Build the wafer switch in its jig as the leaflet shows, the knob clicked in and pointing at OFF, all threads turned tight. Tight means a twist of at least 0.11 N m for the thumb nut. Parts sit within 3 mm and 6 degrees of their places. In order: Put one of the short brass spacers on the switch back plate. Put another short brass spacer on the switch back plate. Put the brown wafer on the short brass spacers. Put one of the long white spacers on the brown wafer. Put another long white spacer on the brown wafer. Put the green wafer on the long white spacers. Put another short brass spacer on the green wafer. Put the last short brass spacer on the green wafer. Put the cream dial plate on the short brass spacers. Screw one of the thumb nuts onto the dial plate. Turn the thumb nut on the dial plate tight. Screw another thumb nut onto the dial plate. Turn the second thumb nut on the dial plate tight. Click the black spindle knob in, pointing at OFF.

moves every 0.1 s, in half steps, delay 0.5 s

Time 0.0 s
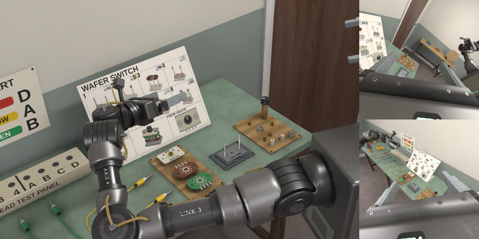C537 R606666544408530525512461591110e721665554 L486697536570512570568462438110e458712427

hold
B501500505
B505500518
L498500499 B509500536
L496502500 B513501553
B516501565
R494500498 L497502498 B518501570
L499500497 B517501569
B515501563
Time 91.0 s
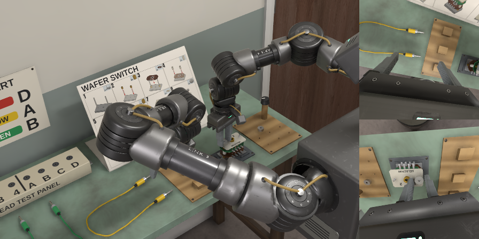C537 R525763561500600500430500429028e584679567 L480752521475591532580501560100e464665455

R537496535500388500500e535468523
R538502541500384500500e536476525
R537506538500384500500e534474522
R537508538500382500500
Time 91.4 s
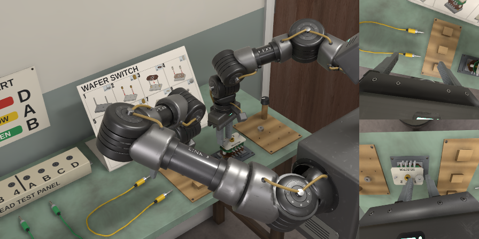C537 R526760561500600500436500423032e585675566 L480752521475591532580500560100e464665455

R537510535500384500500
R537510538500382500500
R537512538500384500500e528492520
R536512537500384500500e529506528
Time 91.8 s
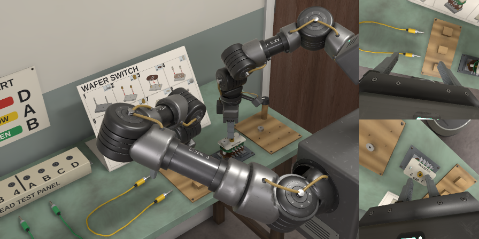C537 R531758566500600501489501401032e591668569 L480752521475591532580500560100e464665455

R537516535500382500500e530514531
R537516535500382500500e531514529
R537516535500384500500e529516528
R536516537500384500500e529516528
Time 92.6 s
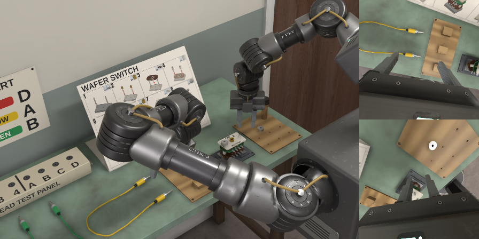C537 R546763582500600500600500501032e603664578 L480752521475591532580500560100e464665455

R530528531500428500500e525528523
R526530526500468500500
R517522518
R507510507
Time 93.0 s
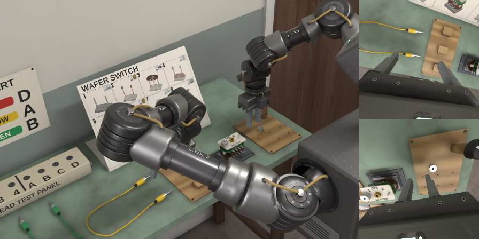C537 R552766588500600499576501564032e609668584 L480752521475591532580500560100e464665455

R500500500502500501500
hold
hold
hold
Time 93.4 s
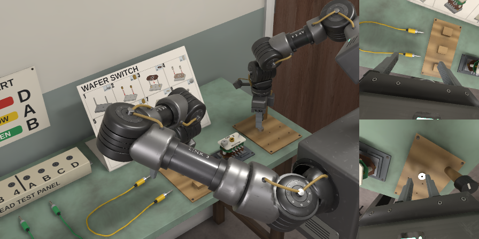C537 R558771594500600499526501597032e614673588 L480752521475591532580500560100e464665455

hold
R500500500
R500502500
hold
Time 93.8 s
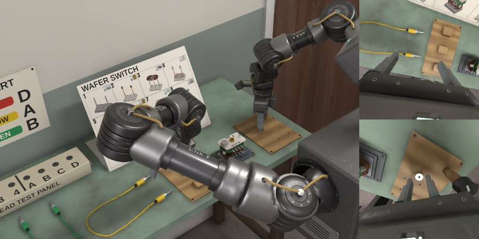C537 R560773596500600500525500597032e614674589 L480752521475591532580500560100e464665455

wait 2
R501508498
R501518498
R500526500
R499524502
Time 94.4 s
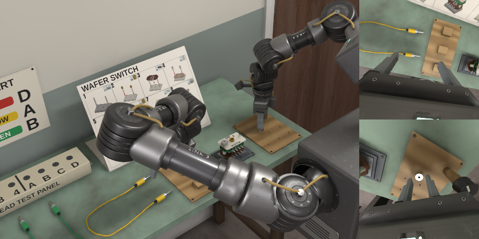C537 R560774596500600500525500597032e614674589 L480752521475591532580501560100e464665455

R500516500
hold
hold
R500498500500500500483
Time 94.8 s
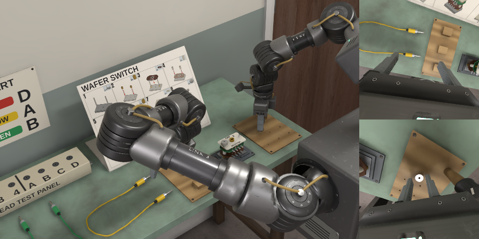C537 R560776596500600500525500597032e614675589 L480752521475591532580501560100e464665455

hold
hold
hold
hold
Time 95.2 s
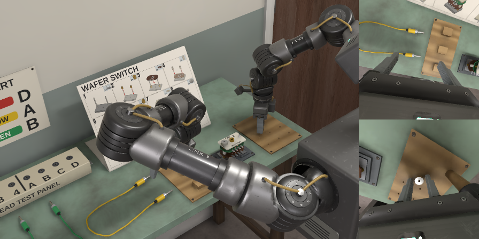C537 R560779596500600500525500597032e614677590 L480752521475591532580501560100e464665455

hold
R499480497500492500500
R498460496500480500500
R492448490500456500500e503468492
R489450484500436500500e496468488
R483454478500422500500e489462481
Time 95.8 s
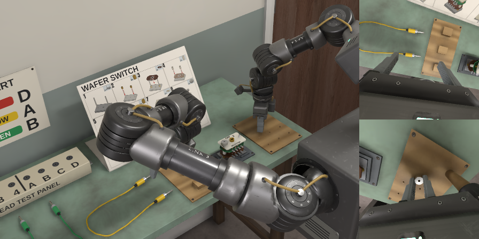C537 R560778596500600500525500597020e614677590 L480752521475591532580501560100e464665455

R479456477500418500500e481456474
R476460471501418498500e478460472
R473462468500418500500e475466472
R472468466500418500500e476480478
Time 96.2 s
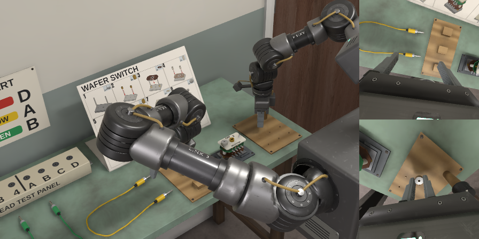C537 R559772595500600500512500599020e614673589 L480752521475591532580501560100e464665455

R470472465498418499500e476484478
R469474463500418500500e475478472
R469476463500420500500
R469480459500418500500
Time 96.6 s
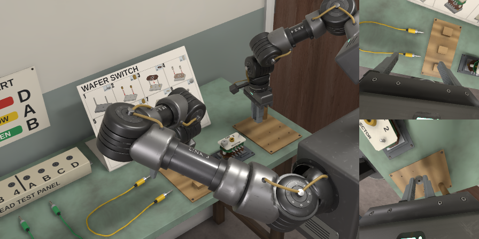C537 R555763590500600500452500588020e611665584 L480752521475591532580501560100e464665455

R468482458500418500500
R466488460500418500500
R467490462500422500500
R470496465500440500500
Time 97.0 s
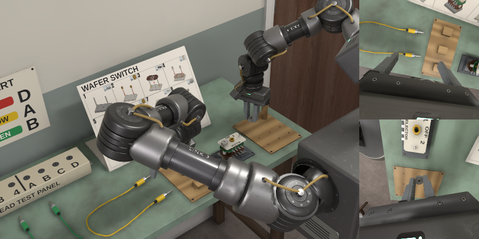C537 R549757583500600500413500550020e606661579 L480752522475591532580501560100e464665455

R474498469500462500500
R484500480
R495500492
R500500500499500502500
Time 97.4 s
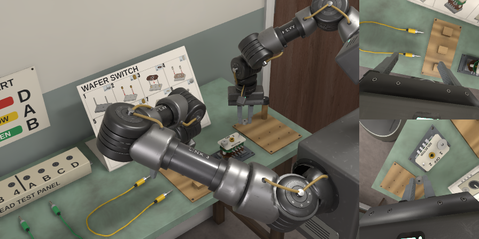C537 R542754575500600500400500497020e600656572 L480752521475591532580501560100e464665455

hold
hold
hold
R501512498
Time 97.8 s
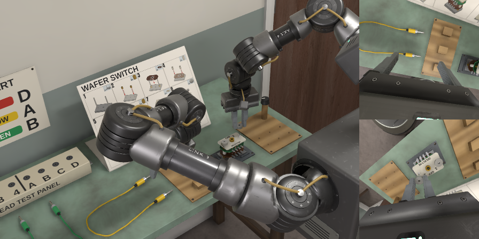C537 R538754570500600501404501473020e596655567 L480752521475591532580500560100e464665455

R504524498
R504530498
R502526501
R500520500
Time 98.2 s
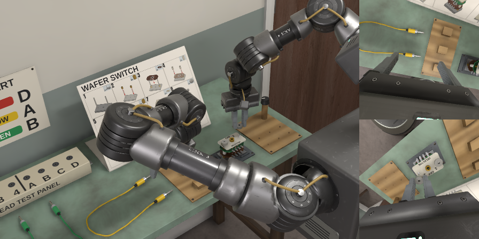C537 R538754570500600500404500473020e596655567 L480752521475591532580501560100e464665455

R500514500
R500512500
R500514500500508500500
R500512500500548500500
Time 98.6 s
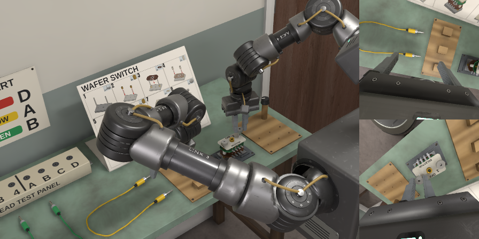C537 R539758570500600500404500473020e595657568 L480752521475591532580501560100e464665455

R500504500500592500500
R501502498500620500500
R501502498500628500500
R501502498497628501500
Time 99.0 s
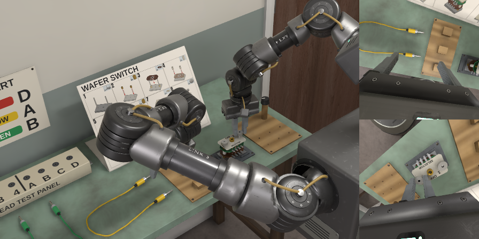C537 R538761570500600500404500474020e594659569 L480752521475591532580500560100e464665455

R501502498497630501500
R501502498499630502500
R501500498500628500500
R501502498498628499500
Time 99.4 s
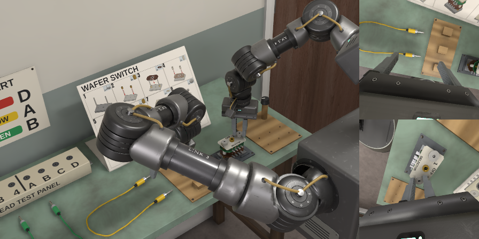C537 R538762570500600501403500524020e595663571 L480752521475591532580500560100e464665455

R501502498498628499500e501514506
R502502497498628499500e502506504
R502502497500628500500e502500501
R502502497499628502500e502504504
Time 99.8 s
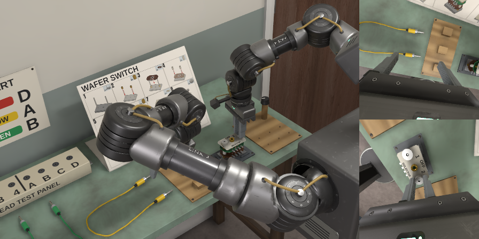C537 R538762570500600500466500594020e596669575 L480752521475591532580501560100e464665455

R501502498499628502500e502500501
R501502498497628501500e499504502
R499502497498628499500e498502499
R499502497498628499500e500500500
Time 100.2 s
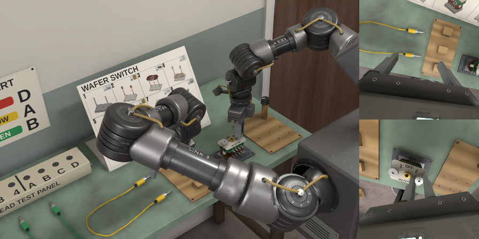C537 R538762570500600500549500587020e596673577 L480752521475591532580501560100e464665455

R499502497500630500500e500502500
R500500496500628500500e500500500
R499502497499628502500e500500500
R499502497497628501500e499494497
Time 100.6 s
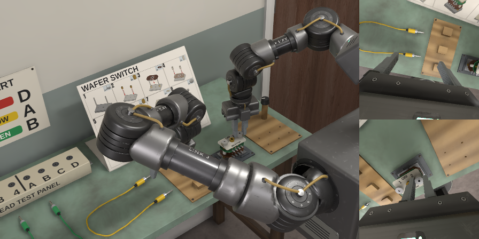C537 R538762570499600500598501519020e597673577 L480752521475591532580501560100e464665455

R499502497497628501500e498500499
R499500497500626500500e498502499
R499500497500628500500e500502500
R499500497500628500500e500502500
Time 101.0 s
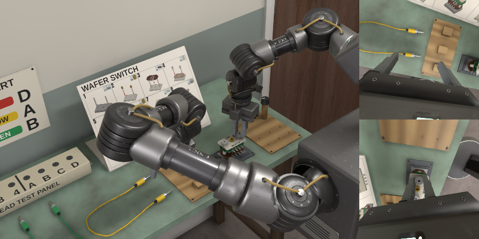C537 R538762570499600501577501436020e597673577 L480752521475591532580501560100e464665455

R501500498499622502500
R501500498499580502500
R501500498497536501500
hold
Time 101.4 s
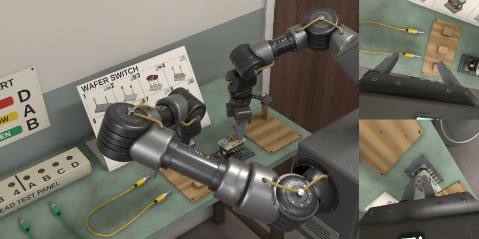C537 R538763570500600501502501400020e596673577 L480752521475591532580501560100e464665455

hold
R501500498500500500510
R501500498500500500507
hold
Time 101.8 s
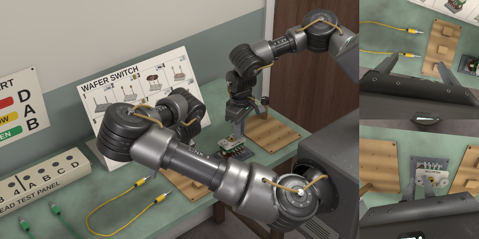C537 R538763570500600501439501421020e597675578 L480752521475591532580501560100e464665455

R500500500
R499500502500490500500
R499500502500450500500e499486494
R500500500500406500500
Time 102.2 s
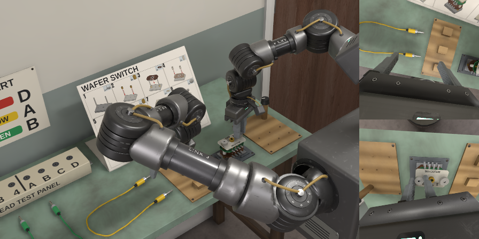C537 R538763570500600500438500422022e597675578 L480752521475591532580501560100e464665455

R501500498500376500500e499468487
R501500498500370500500
R500498500500370500500
R500498500500370500500e496470483
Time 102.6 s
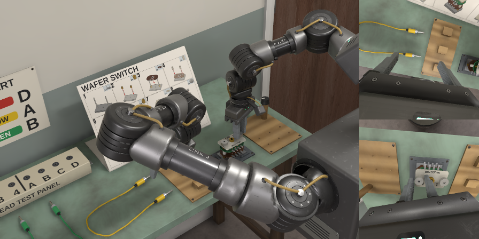C537 R538763570500600500442500419027e596675578 L480752521475591532580501560100e464665455

R500498500502368501500
R500498500502370501500
R501500498500370500500e493468477
R500500500500370500500e494480484
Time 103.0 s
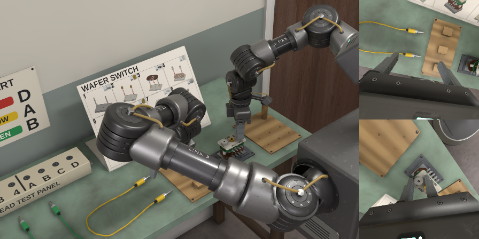C537 R538763570500600500508500400027e596670576 L480752521475591532580501560100e464665455

R500498500500370500500e497492493
R500500500500370500500e500500500
R502500501500370500500e500500500
R502500501502370501500e500500500
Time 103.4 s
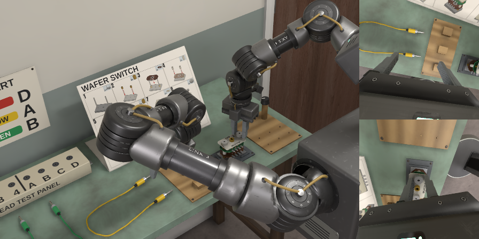C537 R538763570499600500582501443027e595665573 L480752521475591532580501560100e464665455

R500498500502370501500e500500500
R500500500500368500500e498500499
R500500500500368500500e498502499
R500500500500370500500e498500499
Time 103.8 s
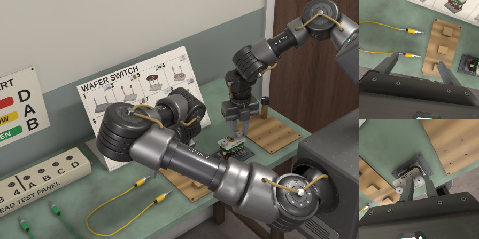C537 R538762569500600499596500527027e595662570 L480752521475591532580501560100e464665455

R501500498500370500500e499498497
R500498500500368500500e500500500
R501500498500368500500e500502500
R500498500500370500500e500498500
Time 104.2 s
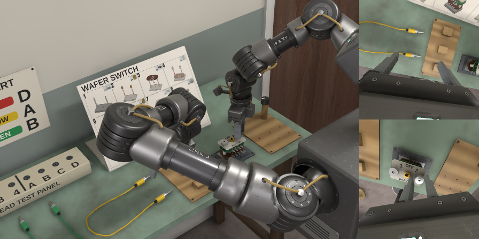C537 R538762570500600500530500595027e595662570 L480752521475591532580501560100e464665455

R502500501500370500500e500498500
R500498500500378500500
R500500500500418500500
R500498500500464500489
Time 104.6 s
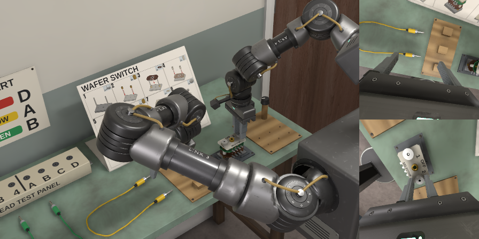C537 R538762570500600500445500584027e594662570 L480752521475591532580500560100e464665455

hold
hold
hold
R502500501500508500500
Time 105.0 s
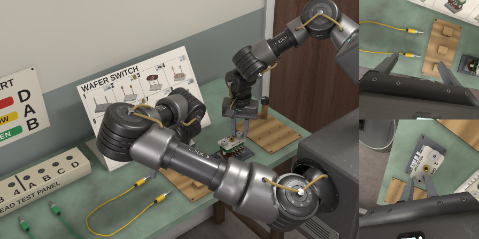C537 R538762570500600500403500523027e594661570 L480752521475591532580501560100e464665455

R500500500500550500500
R500500500500596500500
R500500500500626500500
R501500498500632500500
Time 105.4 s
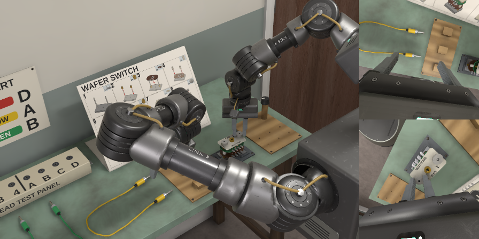C537 R538762570500600500400500508020e594660569 L480752521475591532580500560100e464665455

R503500499500634500500
R503500499500634500500
R503500499500634500500
R501500498500634500500
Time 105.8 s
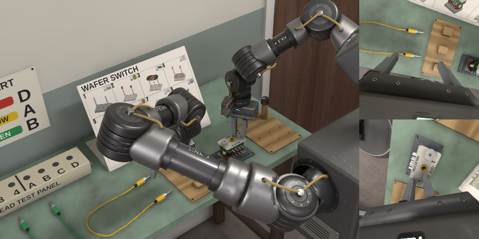C537 R538762570500600500412500547020e594662570 L480752521475591532580500560100e464665455

R501500498499632502500
R501500498499632502500e503512507
R501502498497632501500e501494498
R502502497498632499500
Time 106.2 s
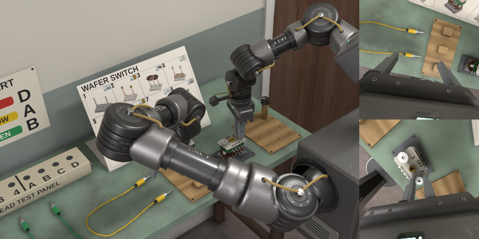C537 R538762570500600500482500598020e596668575 L480752521475591532580500560100e464665455

R502500497498632499500e498500499
R499502497500632500500e500502500
R499502497500632500500e499496497
R499500497500632500500e498500499
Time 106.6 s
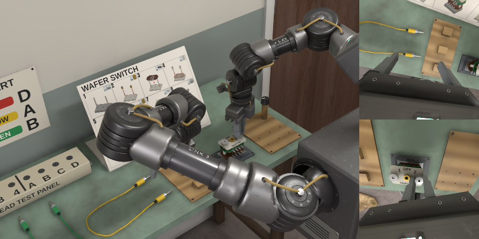C537 R538762570499600500566500575020e597674578 L480752522475591532580501560100e464665455

R499500497497632501500e499504502
R499500497497632501500e500500500
R499500497499634502500e500502500
R499500497500634500500e498502499
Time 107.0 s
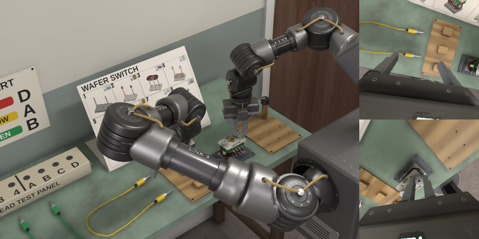C537 R538762570499600500600501495020e597673577 L480752522475591532580501560100e464665455

R499500497500632500500e498502499
R499500497500632500500e498500499
R498500499499634502500
R498500499499626502500e501512506
